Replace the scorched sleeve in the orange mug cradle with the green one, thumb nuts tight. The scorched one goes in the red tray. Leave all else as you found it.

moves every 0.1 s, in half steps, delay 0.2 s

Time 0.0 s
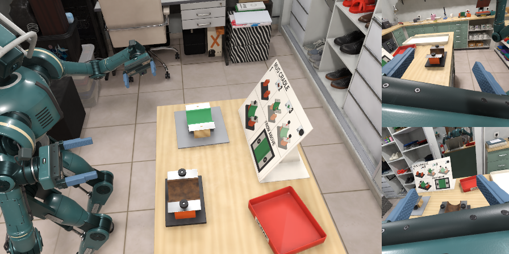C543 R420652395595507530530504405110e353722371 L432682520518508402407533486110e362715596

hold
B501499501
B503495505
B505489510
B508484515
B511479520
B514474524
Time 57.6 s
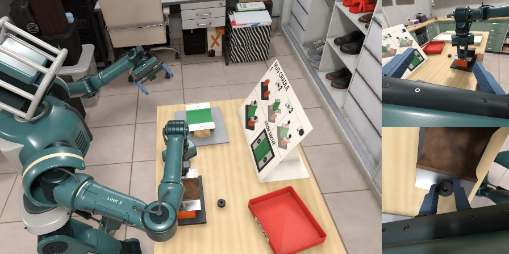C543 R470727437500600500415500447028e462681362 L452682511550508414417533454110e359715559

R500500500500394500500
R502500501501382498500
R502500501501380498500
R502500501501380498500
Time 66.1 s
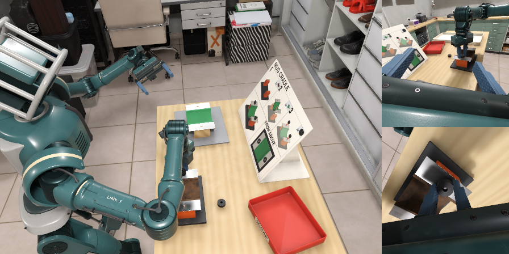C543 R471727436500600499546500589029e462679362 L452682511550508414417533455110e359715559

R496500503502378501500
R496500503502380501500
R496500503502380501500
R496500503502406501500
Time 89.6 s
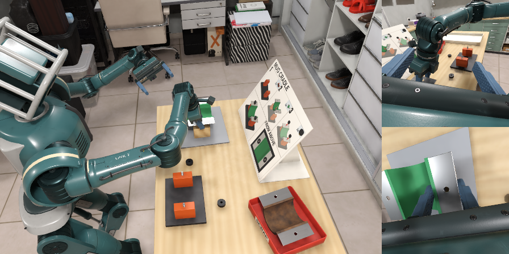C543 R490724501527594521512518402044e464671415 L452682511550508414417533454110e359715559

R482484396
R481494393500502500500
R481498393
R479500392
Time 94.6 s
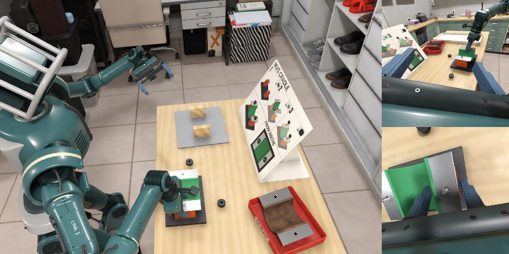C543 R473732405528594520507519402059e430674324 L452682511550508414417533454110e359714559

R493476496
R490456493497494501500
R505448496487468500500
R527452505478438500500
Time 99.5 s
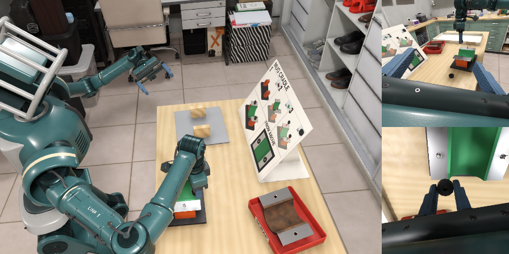C543 R481716407501600500461500592029e449669339 L452682511550508414417533455110e359715559

R488500496
hold
R500500500
R500502500
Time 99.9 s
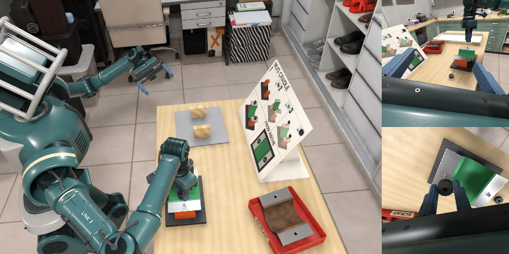C543 R472715404500600499433501575029e444670335 L452682511550508414417533455110e359715559

R503514499
R505528498
R504534497e496500498
R502530501
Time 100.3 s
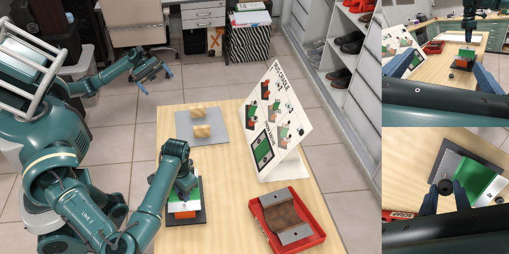C543 R473717404500600499434500575029e444670335 L452682511550508414417533454110e359715559

R500524500
R500520500
R500514500
R500508500
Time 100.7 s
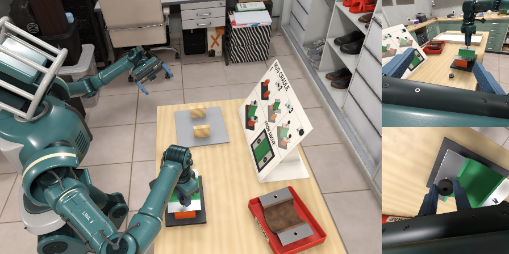C543 R473723403500600499434500575029e444670334 L452682511550508414417533454110e359715559

R500508500
R500510500
R500512500
R500516500
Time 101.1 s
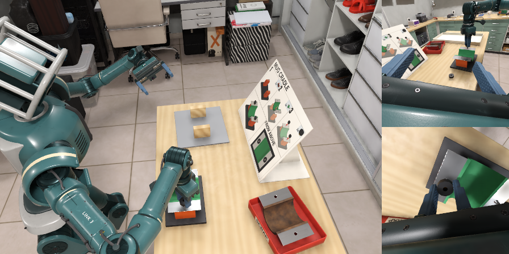C543 R473724404500600500434500575029e444671334 L451682511550508414417533454110e359715559

hold
hold
hold
hold
R503502499
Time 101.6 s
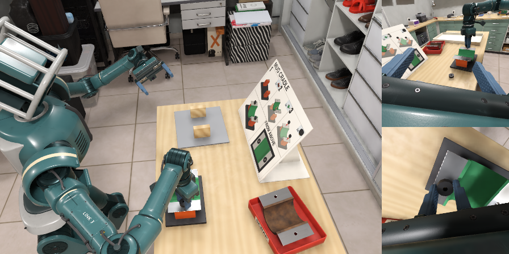C543 R473726404499600499434500575029e444671334 L452682511550508414417533454110e359715559

R503504499
R503508499
R503510499501508498500
R503512499501548498500
R503512499500594500500
R503512499500616500500
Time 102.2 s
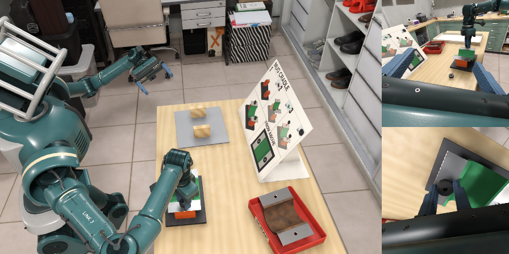C543 R473726404500600500435500576029e444671334 L451682511550508414417533454110e359715559

R503512499500622500500
R502512501500622500500e500498500
R502512501500622500500e501498503
R502512501500622500500e501500503
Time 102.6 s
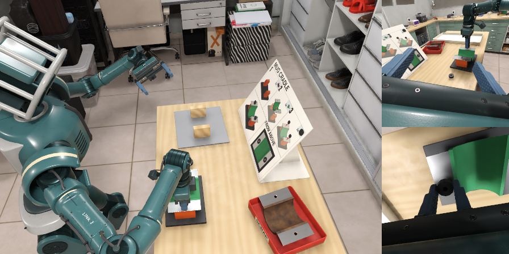C543 R473726403500600500504500600029e444672334 L451682511550508414417533454110e359715559

R502512501502622501500e499504502
R502512501502622501500
R504512502500622500500
R504512502500622500500
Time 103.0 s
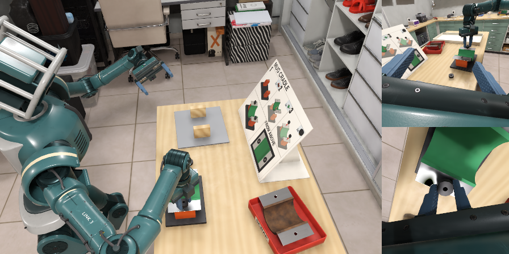C543 R473726403500600500579500561029e444672334 L451682511550508414417533454110e359714559

R504512502502622501500
R504512502502622501500e500496500 Le502500501
R504512502500622500500
R504512502500622500500
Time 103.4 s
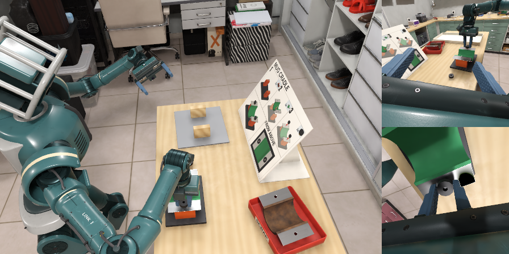C543 R472726403500600500598500478029e444672334 L451682511550508414417533455110e359714559

R505512503500622500500
R505512503500622500500
R506512501500622500500
R506512501500622500500e500498500
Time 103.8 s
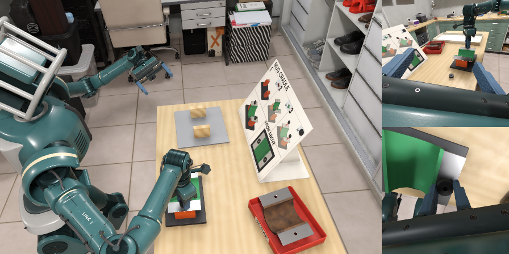C543 R472726403500600499546500411029e444672334 L451682511550508414417533454110e359714559

R506512501500622500500e498498499
R506512501500622500500e497498501
R504512500500622500500
R504512500500622500500
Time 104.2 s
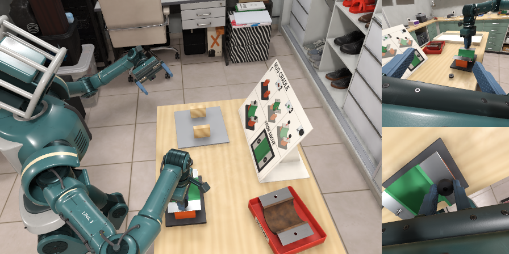C543 R472726404500600500462500408029e444671334 L451681511550508414417533455110e359714559

R504512500500616500500
R504512500500574500500
R504512500500528500500
hold
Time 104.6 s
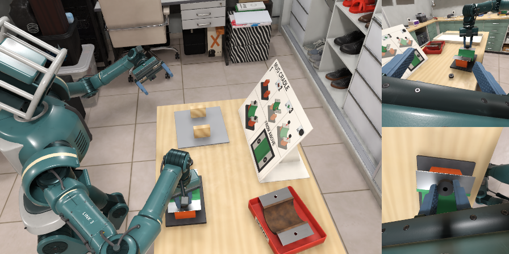C543 R472726404500600500405500469029e444672334 L451682511550508414417533454110e359715559

hold
R504512500500500500510
hold
R503510499
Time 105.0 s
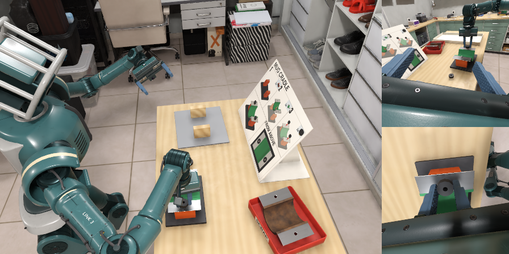C543 R472726404500600500402500480029e444672334 L451682511550508414417533454110e359715559

hold
R498498499501492498500
R500498500500452500500
R500498500500408500500
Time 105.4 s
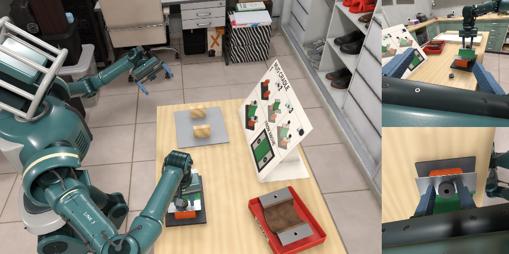C543 R473728404500600500402500480039e444672334 L452682511550508414417533454110e359715559

R500498500500386500500e498496499
R498498499500380500500
R498498499500380500500
R500498500500380500500
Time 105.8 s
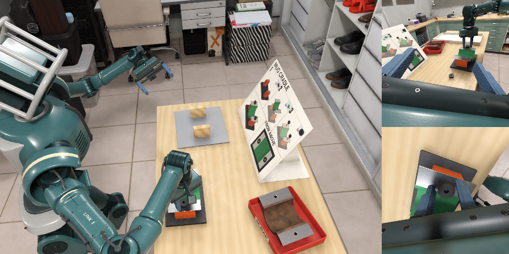C543 R473727403500600500426500432039e444672334 L452682511550508414417533455110e359714559

R500498500501380498500
R500498500501380498500e498494499 Le502500501
R498498499500382500500
R498498499500380500500
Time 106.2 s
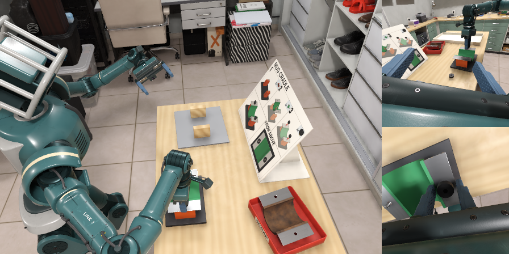C543 R473727403500600500505500400039e444672334 L452682511550508414417533454110e359714559

R498498499500380500500
R500498500500380500500
R500498500500380500500
R500500500500382500500e500496500 Le502500501
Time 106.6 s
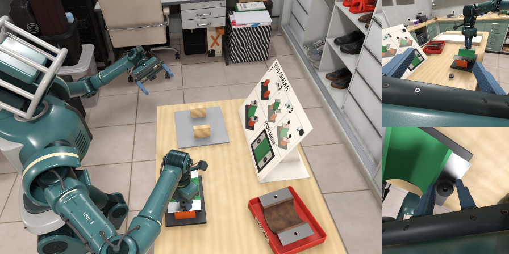C543 R472726403500600500580500439039e443672334 L452682511550508414417533454110e359714559

R500500500500380500500
R500500500500380500500
R500502500500380500500
R500500500500380500500
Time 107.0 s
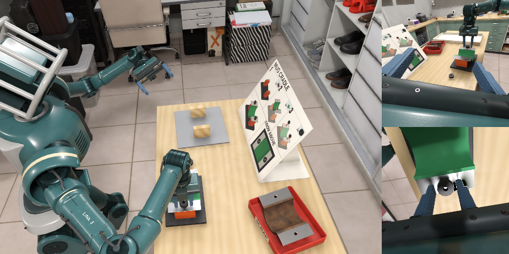C543 R472726403500600500597500522039e444672334 L452682511550508414417533455110e359714559

R500500500500380500500
R500500500500380500500e498494499 Le500502500
R500500500500380500500
R500500500500378500500
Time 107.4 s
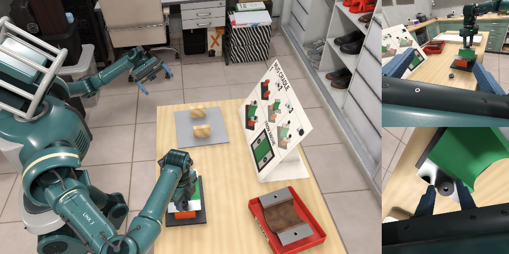C543 R472726403500600500546500589039e444672334 L452682511550508414417533454110e359714559

R500500500500380500500
R500500500500386500500
R500500500500428500500
R500502500500472500500
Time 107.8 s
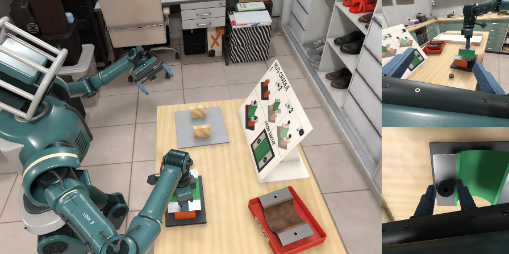C543 R472726403500600500462500592039e443672334 L452682511550508414417533454110e359714559

hold
hold
R500500500500502500461
hold
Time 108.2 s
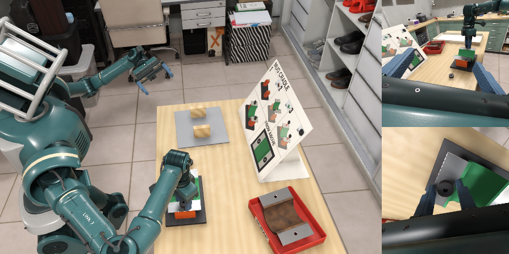C543 R472726403500600500434500575039e443672334 L452682511550508414417533454110e359714559

R500500500500500500500
hold
R500500500500508500500
R500500500500548500500
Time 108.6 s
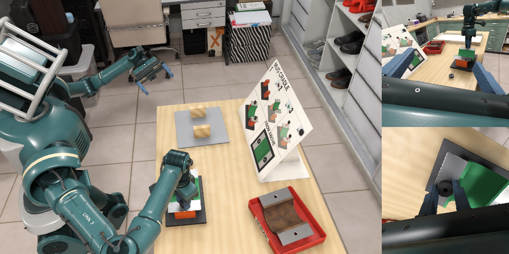C543 R472726403500600500434500575027e443672334 L452682511550508414417533454110e359714559

R500500500500592500500e497494501
R500500500500616500500
R501500498500620500500
R501500498500622500500
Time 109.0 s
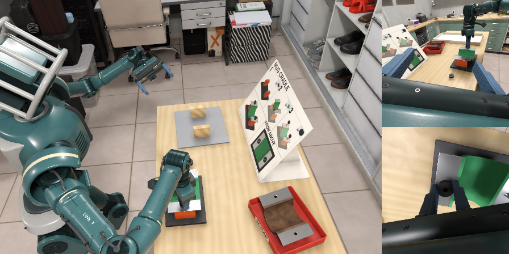C543 R472726403500600500463500593027e443672334 L452682511550508414417533454110e359714559

R501500498500620500500
R501500498500620500500
R501500498500622500500e498494499 Le502500501
R501500498500622500500
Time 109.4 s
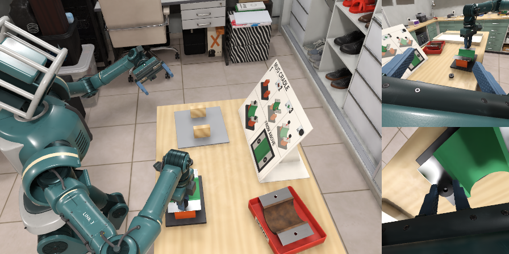C543 R472726404500600500547500588027e444672334 L452682511550508414417533454110e359714559

R501500498500622500500
R499500497500620500500
R499500497500620500500
R499500497500620500500
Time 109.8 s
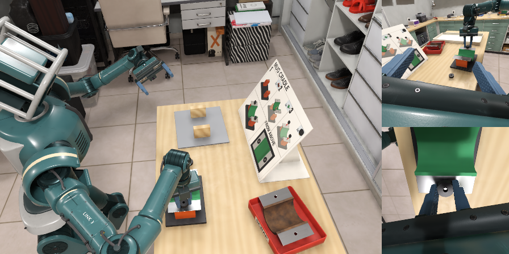C543 R472726404500600500598500520027e444672334 L452682511550508414417533454110e359714559

R499500497500620500500e496496498
R499500497500620500500
R499500497500620500500
R499500497500620500500
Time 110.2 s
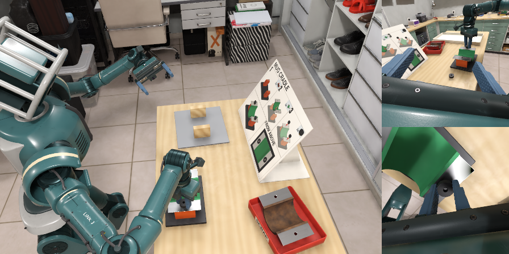C543 R473726404500600500579500438027e444672334 L452682511550508414417533454110e359714559

R499500497500620500500
R498500499500620500500e498494499 Le502500501
R498500499500620500500
R498500499500620500500
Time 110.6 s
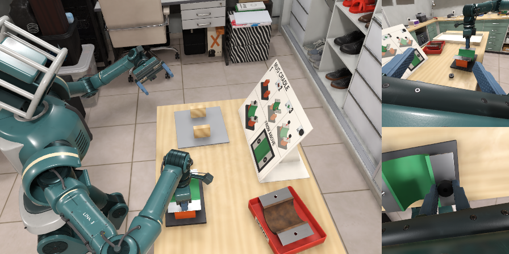C543 R473727403500600500504500400027e444672334 L452682511550508414417533454110e359714559

R498500499500622500500
R498500499500622500500
R498500499500612500500
R498500499500570500500
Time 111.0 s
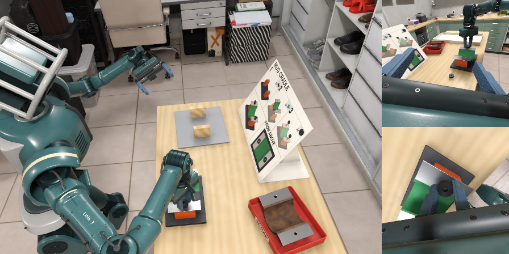C543 R473727403500600500425500433027e444672334 L452682511550508414417533455110e359714559

R500500500500528500500
hold
hold
R500500500500500500511
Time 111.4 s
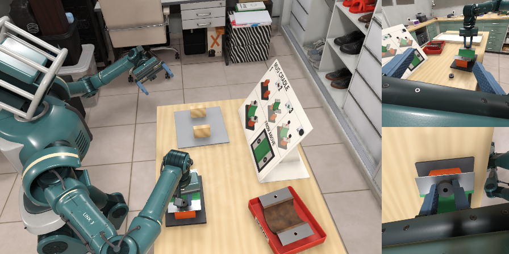C543 R473727403500600500402500481027e444672334 L452682511550508414417533455110e359714559

hold
hold
hold
R500500500500492500500
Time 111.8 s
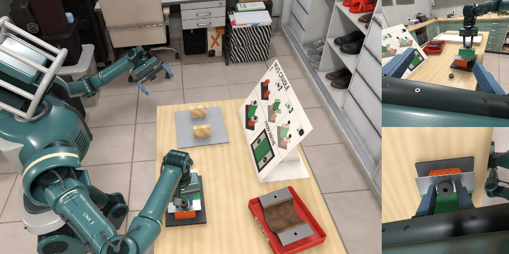C543 R473727403500600500402500481038e444672334 L452682511550508414417533455110e359714559

R500500500500452500500e498494499
R500500500500408500500 Le503504499
R500500500500384500500e497496501
R500500500500380500500
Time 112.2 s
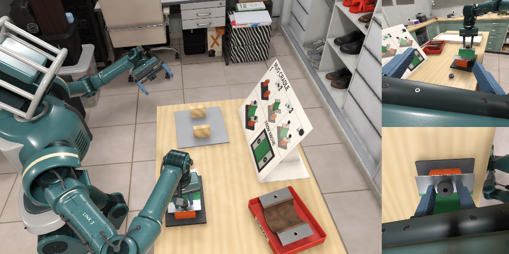C543 R473727403500600500405500468038e444672334 L452682511550508414417533455110e359714559

R500498500500380500500
R498500499500378500500
R500500500500378500500
R500500500500382500500
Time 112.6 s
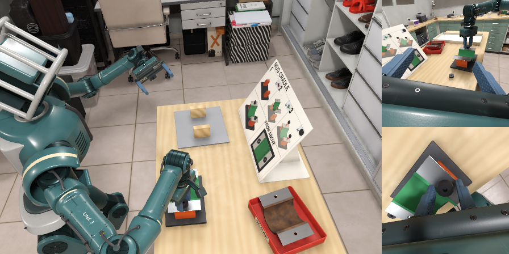C543 R472727403500600500462500408038e444672334 L452682511550508414417533454110e359715559

R500500500500382500500e499498502
R500500500500380500500
R502500501501378498500
R500500500500380500500
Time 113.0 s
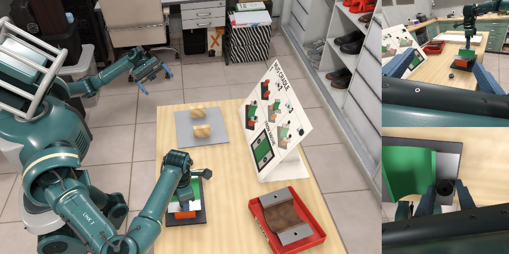C543 R472727403500600499546500411038e444672334 L452682511550508414417533454110e359715559

R500500500500380500500e498496499
R500500500500380500500
R500500500500380500500
R500500500500378500500
